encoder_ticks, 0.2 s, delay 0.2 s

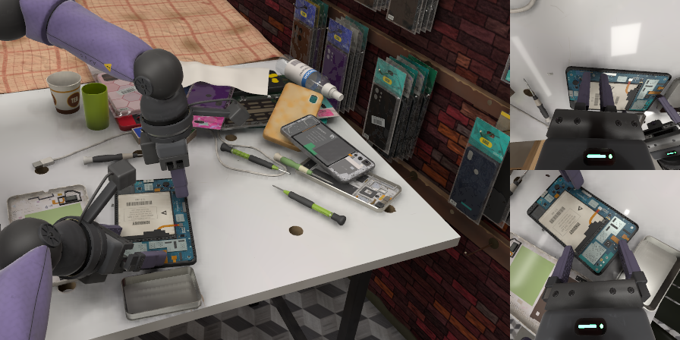R joints 55 48 -71 128 -164 55 52, 406 -37 19, 68 45 -58, 55 -84 0, 67. L joints 106 16 -109 66 -84 69 35, 496 55 29, 15 -4 -99, -24 -97 0, 14. Torso joints 202. Camera 300 -595 551, 35 73 -59, 92 -39 7
2679,2590,1239,3503,187,2675,2643,67,3254,2232,812,2803,1096,2831,2451,14,202

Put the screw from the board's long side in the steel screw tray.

2682,2585,1234,3495,196,2682,2638,68,3244,2230,810,2794,1092,2823,2447,14,201
